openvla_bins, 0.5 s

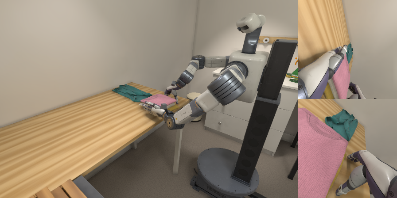R 158 7 1202, 0 91 42, -66 -32 68, 96, tips 15 -12 123, 21 105 124, 4 106 125, -12 106 122, -28 104 102. L 60 5 1007, 14 -67 73, 88 -27 -40, 30, tips 55 -104 74, 27 -144 97, 4 -153 102, -18 -145 97, -40 -123 85. Base. Camera 1315, 1 -91 -42

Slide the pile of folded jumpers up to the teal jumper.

128 128 128 128 128 128 255 128 128 128 128 128 128 128 128 128 128 128 128 128 128 128 130 126 130 128 128 128 79 128 128 128 128 128 128 128 128 128 128 128 128 128 128 128 128 128 128
